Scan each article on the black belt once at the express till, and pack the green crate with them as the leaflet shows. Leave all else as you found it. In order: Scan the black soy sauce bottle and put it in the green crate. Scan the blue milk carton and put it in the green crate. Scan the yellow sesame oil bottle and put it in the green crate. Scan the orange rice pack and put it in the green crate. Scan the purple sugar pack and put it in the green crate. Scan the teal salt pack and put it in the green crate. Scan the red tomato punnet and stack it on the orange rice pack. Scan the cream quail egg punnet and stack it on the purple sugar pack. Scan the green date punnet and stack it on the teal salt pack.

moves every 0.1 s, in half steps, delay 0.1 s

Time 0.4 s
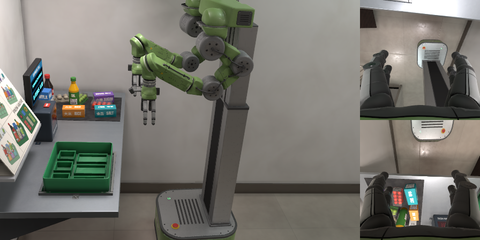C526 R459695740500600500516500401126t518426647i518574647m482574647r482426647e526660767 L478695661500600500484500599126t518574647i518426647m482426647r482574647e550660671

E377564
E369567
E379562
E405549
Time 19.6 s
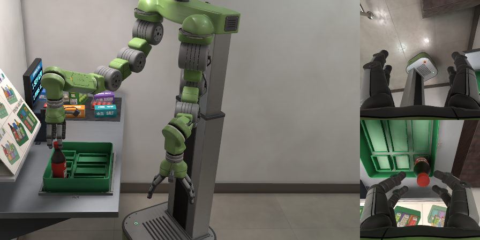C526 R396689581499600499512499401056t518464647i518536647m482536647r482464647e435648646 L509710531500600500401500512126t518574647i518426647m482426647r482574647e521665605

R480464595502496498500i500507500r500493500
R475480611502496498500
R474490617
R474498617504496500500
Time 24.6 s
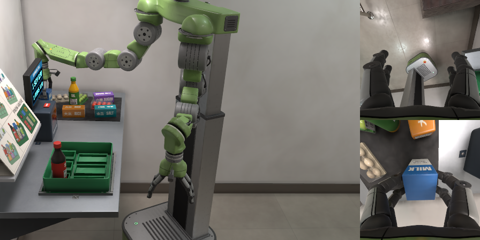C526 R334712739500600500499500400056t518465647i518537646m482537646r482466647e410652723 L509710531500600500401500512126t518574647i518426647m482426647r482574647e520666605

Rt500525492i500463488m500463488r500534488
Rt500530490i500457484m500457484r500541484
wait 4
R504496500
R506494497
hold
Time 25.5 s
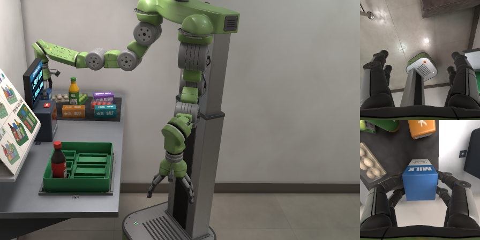C526 R334712739500600500499500400051t518467646i518534646m482535646r482467646e410652722 L509710531500600500401500512126t518574647i518426647m482426647r482574647e521666605

hold
R506474497500498500500
R512454495
R534434482500492500500
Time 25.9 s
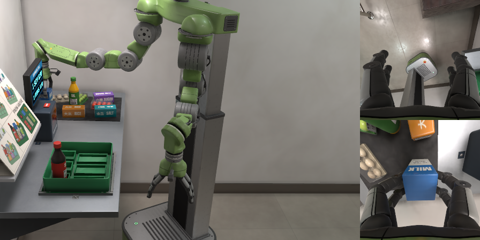C526 R335709738500600500500500400051t518467646i518534646m482535646r482467646e410652722 L509709531501600500401501512126t518574647i518426647m482426647r482574647e520666605

R563428469500488500500
R582432455500486500500
R589446444500486500500
R590468434500486498500
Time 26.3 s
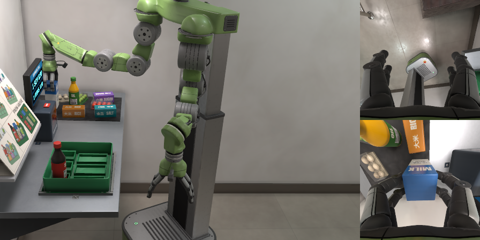C526 R348696732499600500508500400051t518467646i518534646m482535646r482467646e421651719 L509709531501600500401501512126t518574647i518426647m482426647r482574647e521666605

R585484425500488496500
R578496417500492496500e569506467
R573504410500494496500e565510469
R564508405e557518470
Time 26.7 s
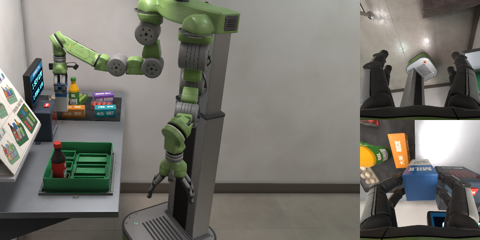C526 R365694715499600501515501401051t518467646i518534646m482535646r482467646e437654712 L509710531501600500401501512126t518574647i518426647m482426647r482574647e520665605

R556512400498502498500
R546512399498506498500
R540512401498508498500
R532510420498508498500
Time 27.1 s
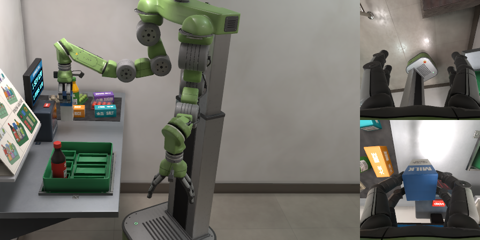C526 R376697695499600501513501401051t518467646i518534646m482535646r482467646e448658706 L509710531500600500401500512126t518574647i518426647m482426647r482574647e520666605

R520506446
R511502473
hold
hold
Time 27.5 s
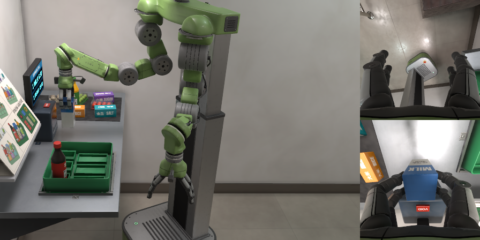C526 R379699684500600500510500401051t518467646i518534646m482535646r482467646e450661703 L509710531500600500401500512126t518574647i518426647m482426647r482574647e520666605

hold
hold
hold
R502498500
hold
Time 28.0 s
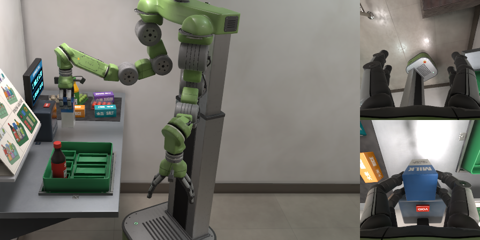C526 R379699684500600500511500401051t518467646i518534646m482535646r482467646e450661703 L509710531500600500401500512126t518574647i518426647m482426647r482574647e520666605

hold
R500496502
hold
R502496500
R506492483
R510486463
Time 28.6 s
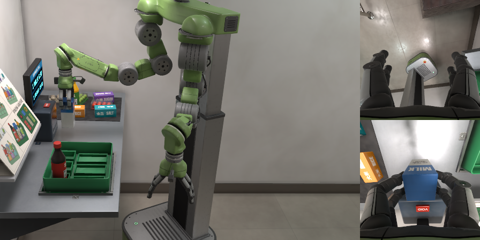C526 R379699684500600500511500401051t518467646i518534646m482535646r482467646e450661703 L509710531500600500401500512126t518574647i518426647m482426647r482574647e520666605

R513480436e496484480
R517476414e491482473
R520474401e485486467
R522476399e482488462
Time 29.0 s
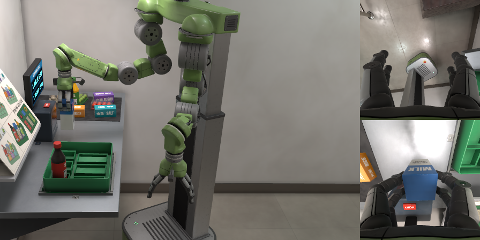C526 R381696672500600500511500401051t518467646i518534646m482535646r482467646e449659699 L509709531500600500401500512126t518574647i518426647m482426647r482574647e520665605

R521476397e482482460
R521480397e483476455 Le500500500
R521484397
R522488399
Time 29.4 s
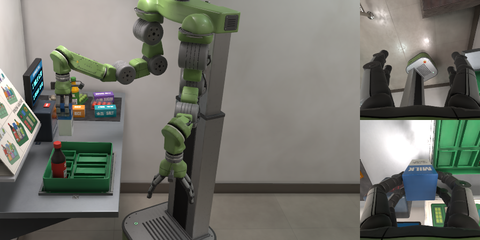C526 R385692649500600501511501401051t518467646i518534646m482535646r482467646e445655690 L509710531500600500401500512126t518574647i518426647m482426647r482574647e520665605

R519492397
R519498397
R519504397
R519510397
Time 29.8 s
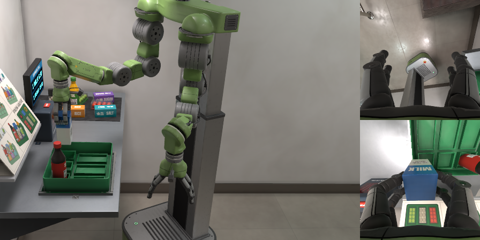C526 R390692627500600501510501401051t518467646i518534646m482535646r482467646e441654678 L509710531500600500401500512126t518574647i518426647m482426647r482574647e521665605

R520518403
R519528414
R512540440
R507548467
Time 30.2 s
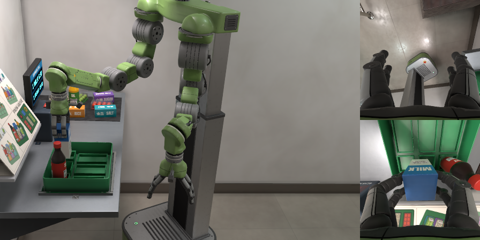C526 R394696606501600501511501401051t518467646i518534646m482535646r482467646e438656664 L509710531500600500401500512126t518574647i518426647m482426647r482574647e521665605

R503548490
R500544502
R499538506
R500532504
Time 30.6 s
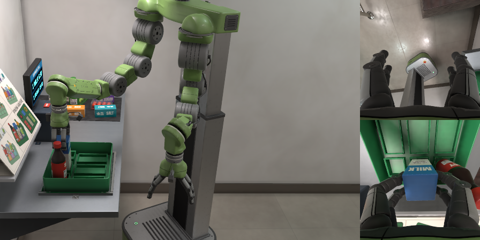C526 R394707601500600500511500401051t518467646i518534646m482535646r482467646e439661662 L509710531500600500401500512126t518574647i518426647m482426647r482574647e521665605

R500518502
hold
hold
R500502504t500522494i500468490m500468490r500531490
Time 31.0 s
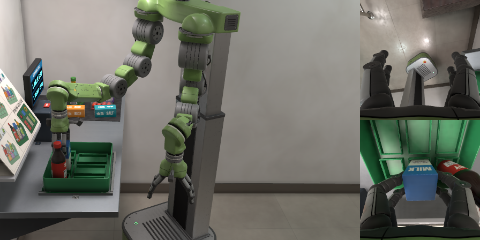C526 R394712601500600500511500401051t518467646i518534646m482535646r482467646e439663663 L509710531500600500401500512126t518574647i518426647m482426647r482574647e521665605

Rt500508498i500488498m500489498r500511498
R500500504t500499500i500501500m500501500r500499500
Rt500499500i500501500m500501500r500499500
Rt500498500i500501500m500501500r500498500
Rt500498500i500501500m500501500r500498500
Rt500495500i500504500m500504500r500495500
Ri500505500m500505500r500495500
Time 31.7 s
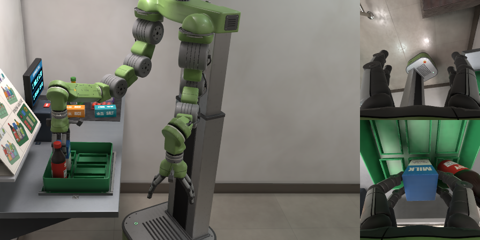C526 R394712601500600500511500401057t518464646i518537646m482538646r482464646e439663663 L509710531500600500401500512126t518574647i518426647m482426647r482574647e521665605

hold
Ri500501500m500501500
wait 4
R500494504
R502478504
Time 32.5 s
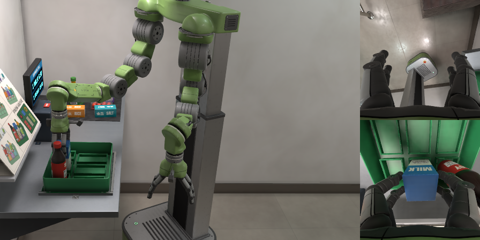C526 R394712601500600500511500401065t518460646i518541646m482541646r482460646e439663663 L509710531500600500401500512126t518574647i518426647m482426647r482574647e521665605

R501458506
R498442520500494500500
R494434539500486500500
R489438568502478500500
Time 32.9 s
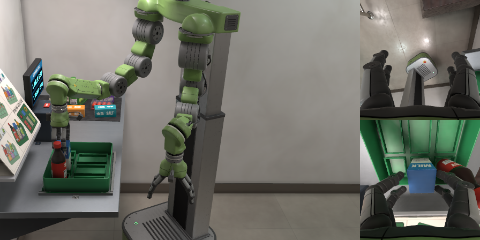C526 R394704603500600500512500401065t518460646i518541646m482541646r482460646e439661663 L509710531500600500401500512126t518574647i518426647m482426647r482574647e521665605

R485450590502472500500t500502500i500497500m500497500r500502500
R483466606502468498500t500503500i500495500m500495500r500505500
R481476611502468498500t500509499i500488499m500488499r500513499
R481484611502470500500t500502500i500497500m500497500r500503500
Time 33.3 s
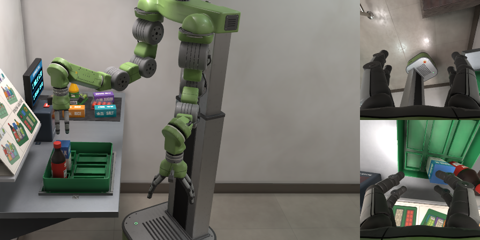C526 R391694619499600499531499405062t518461646i518539646m482539646r482461646e440657674 L509710531500600500401500512126t518574647i518426647m482426647r482574647e521665605

R481488611502470500500t500499501i500502501m500502501r500498501
R481492611504470500500t500496501i500505501m500505501r500494501
R480494613504470500500
R482498613502468498500
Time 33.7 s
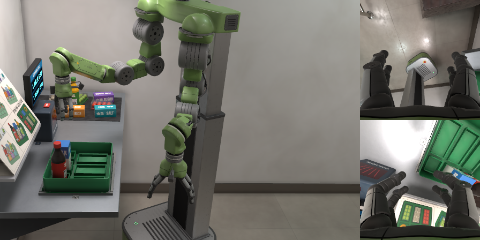C526 R387691642499600499551499414058t518463647i518537647m482537647r482464647e445655687 L509710531500600500401500512126t518574647i518426647m482426647r482574647e520665605

R482498613502468498500
R482498613502470500500e514496539
R482498613502470500500e512504535
R482498613502470500500e507504531
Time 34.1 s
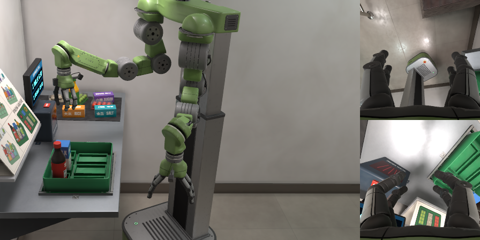C526 R383690665500600499569499427059t518462647i518538647m482538647r482462647e448653697 L509710531500600500401500512126t518574647i518426647m482426647r482574647e520665605

R481498611502468500500e505500530
R482498613502468500500e503500526
R484496612502470500500e497498526
R484496612502470500500e495498525
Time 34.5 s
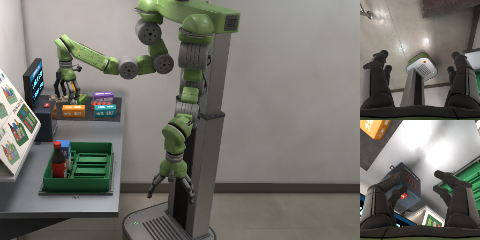C526 R379689688500600499584499445059t518462647i518538647m482538647r482462647e449653704 L509710531500600500401500512126t518574647i518426647m482426647r482574647e520666605

R484494612502470502500e489496525
R484494612502470502500e485496526
R485492610502470500500e479494528
R485490610502468500500
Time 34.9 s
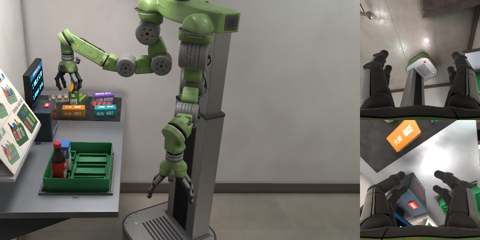C526 R375688711500600499593500464059t518462647i518538647m482538647r482462647e447653710 L509710531500600500401500512126t518574647i518426647m482426647r482574647e520665605

R486488612502468502500
R486488612502470502500
R487488610502470500500e470484539
R487486606502470500500e468486542
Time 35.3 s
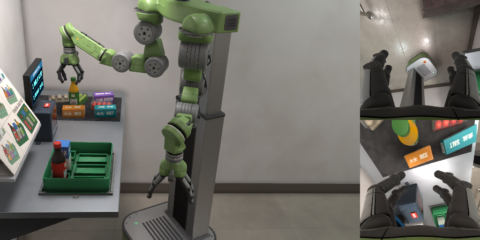C526 R372686735500600499599500487059t518462647i518538647m482538647r482462647e442649717 L509710531500600500401500512126t518574647i518426647m482426647r482574647e520665605

R488488600502474502500
R490490579502480502500
R494492555502486502500
R499494526502492502500
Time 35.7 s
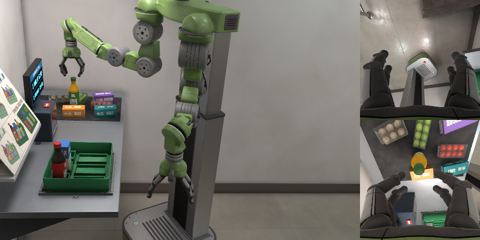C526 R369684755501600499600499506059t518462647i518538647m482538647r482462647e436645725 L509710531500600500401500512126t518574647i518426647m482426647r482574647e520665605

R503496508
hold
hold
R502518498
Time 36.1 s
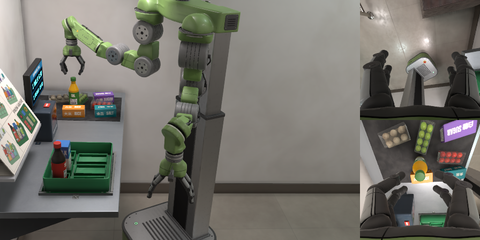C526 R369684758500600500600500509059t518462647i518538647m482538647r482462647e435645727 L509710531500600500401500512126t518574647i518426647m482426647r482574647e520665605

R502540498
R502568498
R502586500
R502590500
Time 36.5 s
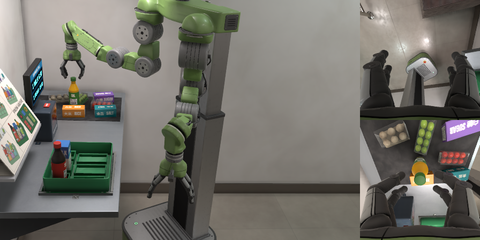C526 R369692758500600500600500509059t518462647i518538647m482538647r482462647e435651726 L509710531500600500401500512126t518574647i518426647m482426647r482574647e520665605

R502582500t500503500i500497500m500497500r500503500
R504562500i500495499m500495499r500505499
R504542500t500513497i500481496m500481496r500519496
R502520502t500501500i500498500m500499500r500502500
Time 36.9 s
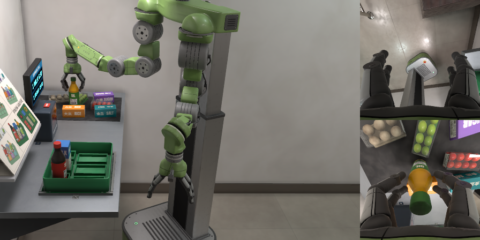C526 R369709758501600500600499509056t518464647i518536647m482536647r482464647e437661726 L509710531500600500401500512126t518574647i518426647m482426647r482574647e520665605

Rt500510498i500487498m500487498r500513498
Rt500496502i500506502m500506502r500495502
R502500500t500501501i500502501m500502501r500498501
Rt500503500i500493499m500494499r500507499
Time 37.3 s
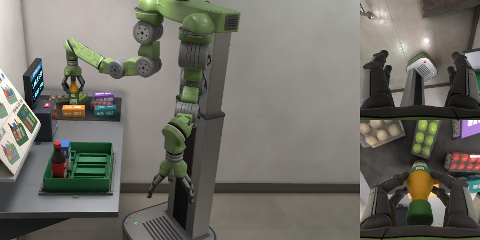C526 R369711758500600500600500509042t518471646i518528646m482529646r482471646e437662725 L509710531500600500401500512126t518574647i518426647m482426647r482574647e520665605

Rt500517496i500475493m500475493r500525493
Rt500527490i500461484m500462484r500538484
Rt500528489i500461482m500461483r500540482
hold
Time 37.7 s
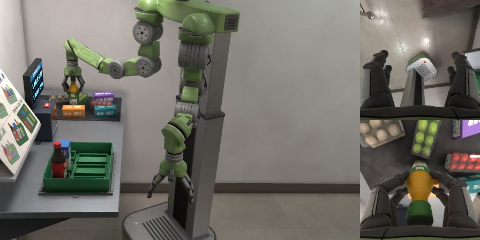C526 R369712758500600500600500509037t519473646i518527646m482526646r482473646e437663725 L509710531500600500401500512126t518574647i518426647m482426647r482574647e520665605

hold
Rr500538482
hold
hold
R502496500
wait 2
R504476500
R504456500500504500500
R502440496500516500500
R503434492500528500500
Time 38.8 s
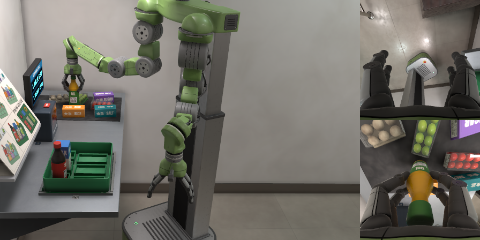C526 R369708758500600500600500508037t519473646i518527646m482526646r482473646e437661725 L509709531500600500401500512126t518574647i518426647m482426647r482574647e520665605

R504436483500534500500
R505442471500536500500
R505448455498538500500e508470483 Le500502500
R508456443498538500500
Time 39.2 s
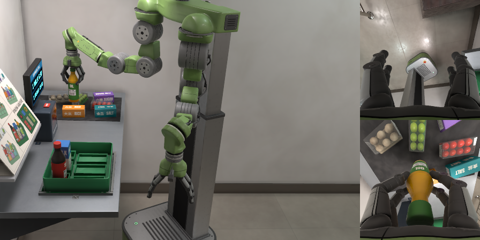C526 R369695754500600500599500485037t519473646i518527646m482526646r482473646e437655724 L509709531500600500401500512126t518574647i518426647m482426647r482574647e520665605

R511466436500536500500
R513476432500536498500
R511482430500538498500
R511490430500538500500
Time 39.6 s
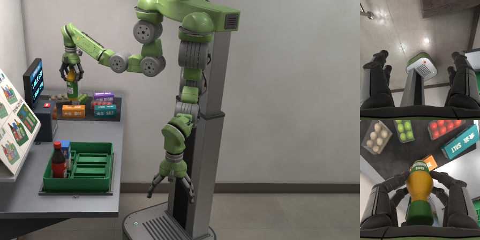C526 R371688742500600500591500459037t519473646i518527646m482526646r482473646e440652719 L509710531500600500401500512126t518574647i518426647m482426647r482574647e520666605

R511498430498536500500
R513502428498536500500
R513504428498536498500
R513508428498536498500
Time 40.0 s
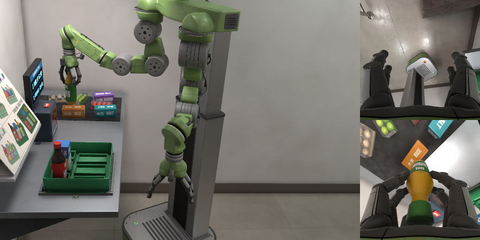C526 R373688727499600500577501436037t519473646i518527646m482526646r482473646e444654714 L509710531500600500401500512126t518574647i518426647m482426647r482574647e520666605

R511510430500536500500
R511514432500536500500
R511514432498536500500
R513516432498536500500
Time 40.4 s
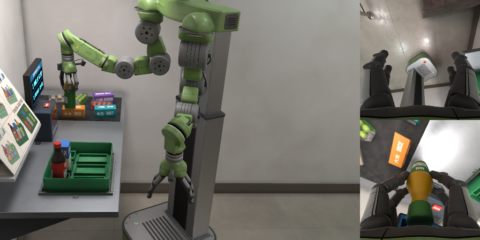C526 R375691711500600501557501418037t519473646i518527646m482526646r482473646e447656709 L509710531500600500401500512126t518574647i518426647m482426647r482574647e520666605

R513516432498536500500
R511518434498536500500
R511518434498536500500
R511518436500534500500e502510484 Le500502500
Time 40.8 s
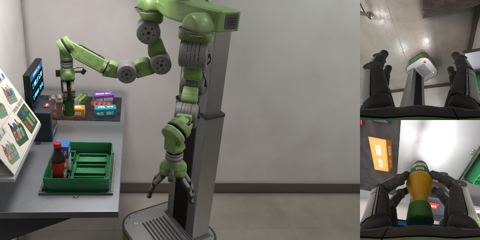C526 R377695697500600500533500406037t519473646i518527646m482526646r482473646e448660706 L509710531500600500401500512126t518574647i518426647m482426647r482574647e520666605

R509516447500530500500e501506486
R506510461498522500500e499504490
R506504479498512500500e498504496
Re498500498
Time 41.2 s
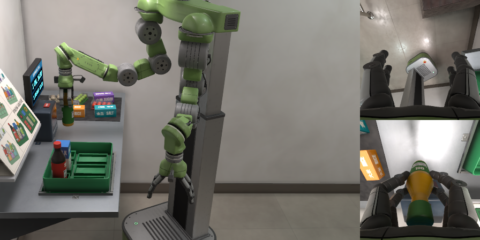C526 R379699685500600501512501401037t519473646i518527646m482526646r482473646e449662703 L509710531500600500401500512126t518574647i518426647m482426647r482574647e520666605

hold
hold
Rt499526490i501462482m501463483r501538482
hold
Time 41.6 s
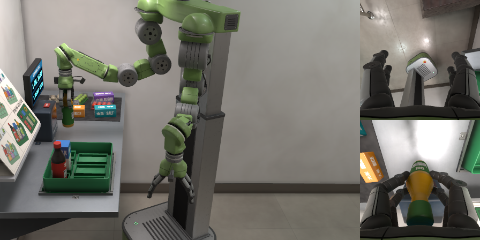C526 R379699684500600500510500401037t519473646i518527646m482526646r482473646e449663703 L509710531500600500401500512126t518574647i518426647m482426647r482574647e520666605

R500498502
hold
Ri501462482m501463483r501538482
Ri501462482m501463483r501538482
Ri501462482m501463483r501538482
R504496498i501462482m501463483r501538482
R506492481i501462482m501463483r501538482e502490496 Le500502500
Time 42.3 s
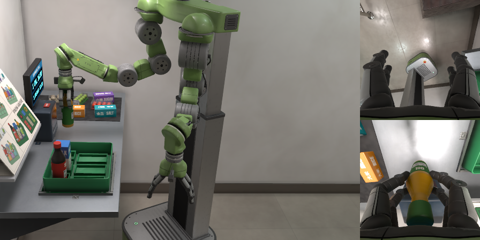C526 R379699684500600500510500401037t519473646i518527646m482526646r482473646e449663703 L509710531500600500401500512126t518574647i518426647m482426647r482574647e520666605

R510486461i501462482m501463483r501538482
R515478432i501462482m501463483r501538482
R521472411i501462482m501463483r501538482
R524470399i501462482m501463483r501538482
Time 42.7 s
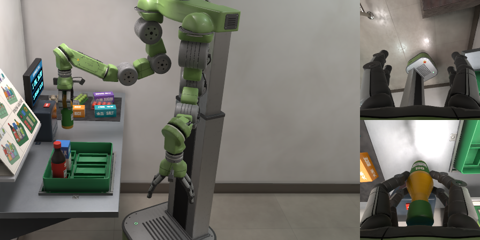C526 R381696674500600501510501401037t519473646i518527646m482526646r482473646e449661700 L509710531500600500401500512126t518574647i518426647m482426647r482574647e520666605

R525472395i501462482m501463483r501538482
R523474393i501462482m501463483r501538482
R523478395498502500500i501461482m501463483r501538482
R525484393i501462482m501463483r501538482
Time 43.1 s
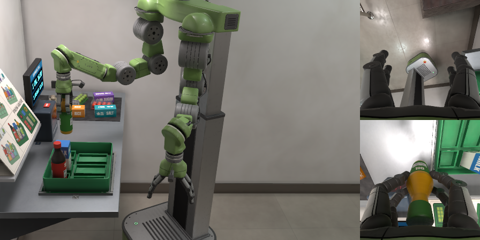C526 R386691651500600501510501401037t519473646i518527646m482526646r482473646e446657692 L509710531500600500401500512126t518574647i518426647m482426647r482574647e520666605

R525494395i501462482m501463483r501538482
R524510405i501462482m501463483r501538482
R520530420i501462482m501463483r501538482
R514552446496498500500i501461482m501463483r501538482
